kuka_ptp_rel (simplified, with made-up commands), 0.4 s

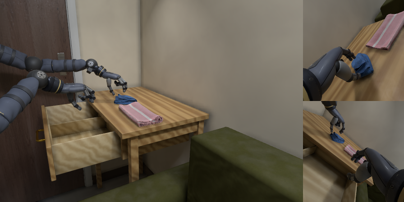R joints 26 22 -45 114 -3 -66 42, 562 -46 879, 41 11 -91, 88 21 42, 46, tips 15 16 124, 24 77 125, 6 78 125, -10 40 66, -21 39 60. L joints 60 22 -48 49 69 -38 -23, 780 172 867, 27 -15 -95, -82 48 -31, 54, tips 15 -13 125, 24 -81 125, 6 -82 125, -10 -40 66, -21 -39 60. Torso joints 672. Base. Camera 469 -963 1144, 40 87 -28, 91 -42 0

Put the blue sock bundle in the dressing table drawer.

R: PTP_REL {A1 11.55, A2 1.53, A3 4.85, A4 -16.05, A5 18.11, A6 0.99, A7 -8.83}
R: GRIP(46.3)
L: PTP_REL {A1 -0.53, A2 -0.63, A3 0.31, A4 -1.46, A5 0.74, A6 0.87, A7 -1.76}
L: GRIP(53.6)
